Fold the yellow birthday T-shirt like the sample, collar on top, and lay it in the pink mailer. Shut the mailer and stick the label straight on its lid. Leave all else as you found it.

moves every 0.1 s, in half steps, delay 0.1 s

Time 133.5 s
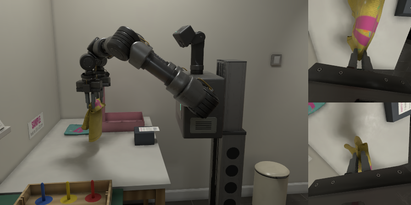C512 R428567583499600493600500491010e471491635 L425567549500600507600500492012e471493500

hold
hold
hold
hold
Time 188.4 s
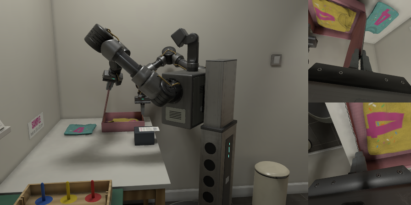C512 R479614697500600500400500491000e527511719 L431559642461575554409478464007e439485551

L519504506500472504500
L519506506500472504500
L519506506500472504500
L519506506503472503497
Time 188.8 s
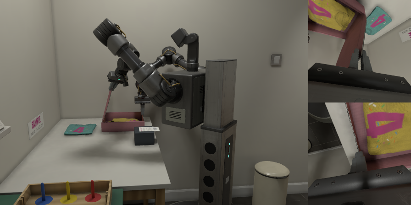C512 R479614697500600500400500491000e527511719 L434560643449573546418476448009e448478564

L516506507503472503506e555472569
L516506507503470503500
L516506507503470503500
L516508507504472502500
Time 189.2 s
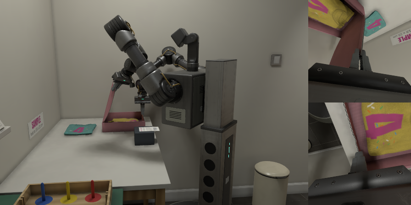C512 R479614697500600500400500491000e527511719 L438561644440571537430475433007e458474577

L516508507504472502500
L516508509505472502500
L516508509505472502496
L517508510505472502500
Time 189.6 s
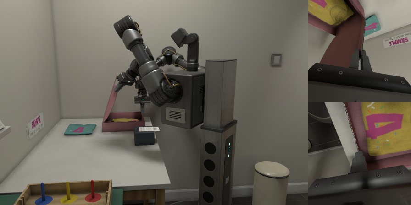C512 R479614697500600500400500491000e527511719 L441563645432568527444477420007e467473589

L516508509504474502500
L510506507504482502505
hold
hold
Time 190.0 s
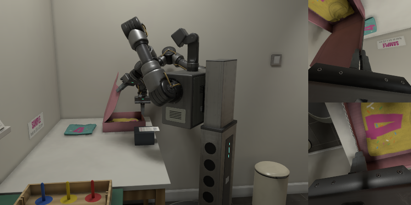C512 R479614697500600500400500491000e527511719 L443564646428566521455479414007e473474595

L497502501499498497497
hold
hold
L499502502500500500508
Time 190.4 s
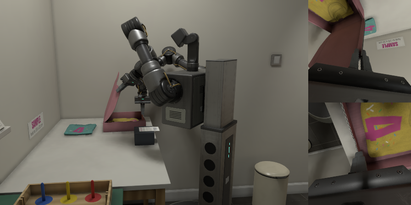C512 R479614697500600500400500491000e527511719 L443564647429567521455479413003e473474595

hold
hold
hold
hold
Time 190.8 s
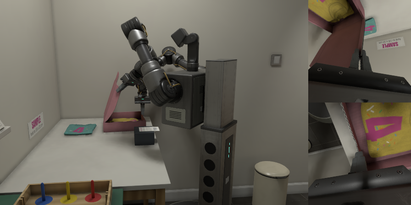C512 R479614697500600500400500491000e527511719 L443564646429567520455479413006e473474595

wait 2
L500502504503490499500
L499502506506478496500
L500502509510472498500e524506524
L500502509510472498500e538500524
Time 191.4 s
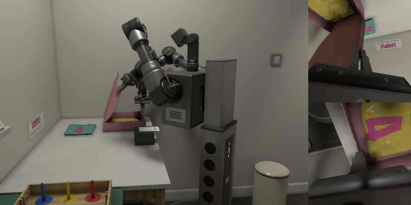C512 R479614697500600500400500491000e527511719 L443564647428568516463482409007e475475598

L502502510510472498500e545496522
L500500509511472496500e534500522
L500500511511472496500
L498500510511470496500
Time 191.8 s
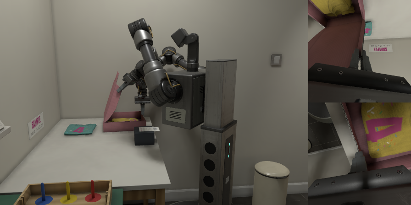C512 R479614697500600500400500491000e527511719 L443564648427568508478488403007e481474602

L500502511511472496500
L500500511510472498500
L500500511510472498500
L498498510511472496500
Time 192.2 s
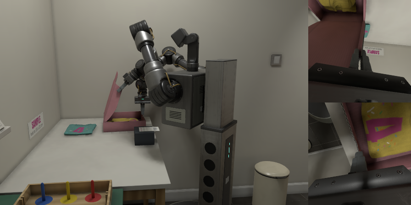C512 R479614697500600500400500491000e527511719 L443564650428570498499496400007e483477607

L499498508510476498500
L497498507507482499500
L496498505507486499500
L496498505505486498500
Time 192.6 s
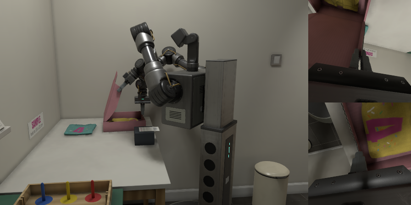C512 R479614697500600500400500491000e527511719 L443564651430571491514502401007e482479609

L494498504505486498500
L495498506504486500500
L495496506504486500500e487512509
L496496505504486500500e482516510
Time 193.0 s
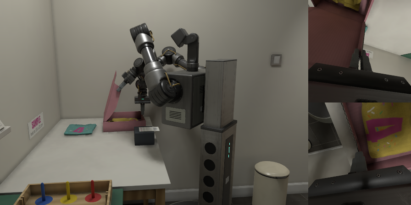C512 R479614697500600500400500491000e527511719 L442564652432572488522505403007e482480610

L494498504505486498500
L494498504505486498500
L493496506505486498500
L496496505504488500500e491512509
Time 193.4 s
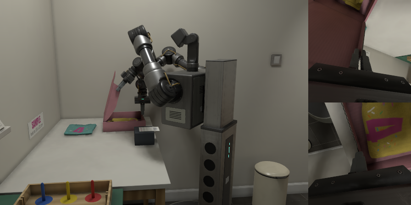C512 R479614697500600500400500491000e527511719 L440563653434573484532508406007e479482611

L497500503502492501500
hold
L499500502
hold
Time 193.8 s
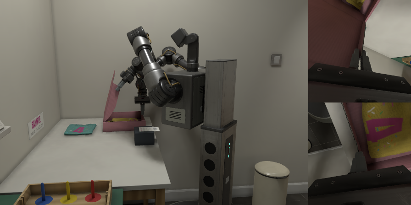C512 R479614697500600500400500491000e527511719 L440563653435574482537509407007e478484612

hold
L500500500500500500540
L500500500500500500540
L499500502500500500539
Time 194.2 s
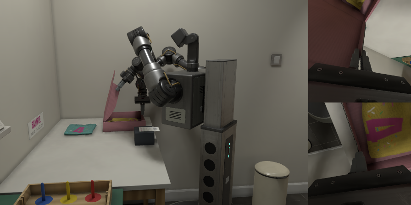C512 R479614697500600500400500491000e527511719 L440563653435573482536509407011e478484612

L501500503
hold
hold
hold
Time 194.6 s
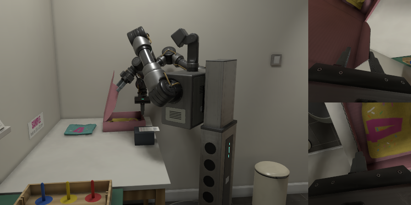C512 R479614697500600500400500491000e527511719 L440563653435573482536509407050e478484612

hold
L500500500500498500535
hold
hold
hold
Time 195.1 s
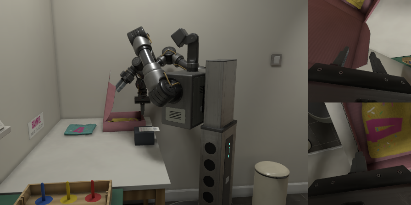C512 R479614697500600500400500491000e527511719 L440563653435573481537509408074e478484613

hold
hold
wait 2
L517486501496512498478
L533474500492524499500e530468478
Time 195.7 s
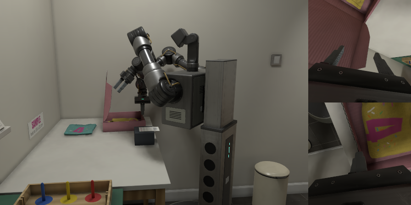C512 R479614697500600500400500491000e527511719 L440563653435573481537509408085e478484613

L545466498489530500500e541460472
L547468497487532499500e548460471
L547468499487532499500e552458467
L539470496491528496500e549458461
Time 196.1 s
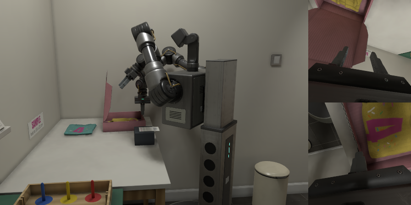C512 R479614697500600500400500491000e527511719 L448557653433573489520503402063e485477608

L522482481500516485500e499464445
L499496464511502472500e441472427
L483504455516496464500e405480413
L479506453517494462500e401490409
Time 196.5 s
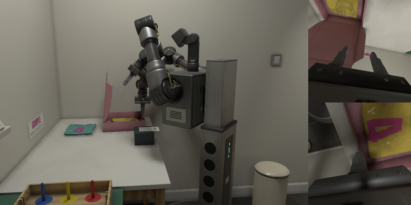C512 R479614697499600500400499491000e527511719 L453553649438579496507501400063e486470597

L483504455517494462500e398502406
L485504456515494461500e396514405
L483502455515494461500
L481502454517494462500
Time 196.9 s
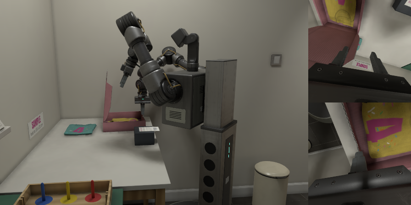C512 R479614697500600500400500491000e527511719 L449554639464593505514511402063e461471574

L483500455516494464500
L485500456516494464500
L485500456516494464500
L485500456516494464500
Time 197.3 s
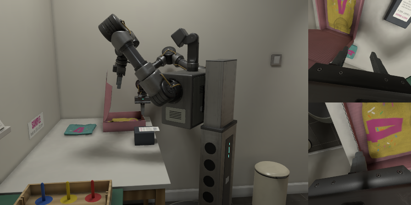C512 R479614697500600500400500491000e527511719 L446554630488598516521518404063e447478554

L485498456516494464500
L485498456516494464500
L485496456517494462500
L483498459515494461500
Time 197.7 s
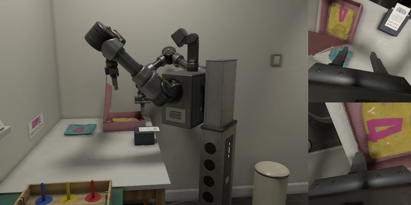C512 R479614697500600500400500491000e527511719 L443554622509596526529522407063e439486540

L485504480515494463500
L486512502516494464500e472556465
L489516515516494464500
L486516516516494464500
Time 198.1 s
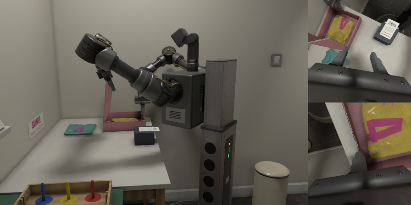C512 R479614697500600500400500491000e527511719 L440555618534586539540524412063e431502526

L486514516516494464500
L484514515516494464500
L486514516516494464500
L486514516516494464500
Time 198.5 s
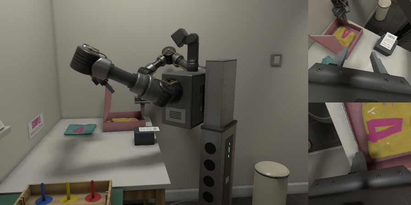C512 R479614697500600500400500491000e527511719 L437557621550572548549522416063e427511523

L484512515517494462500
L483512514519492463500
L484512515518494464500
L484512515516494464500
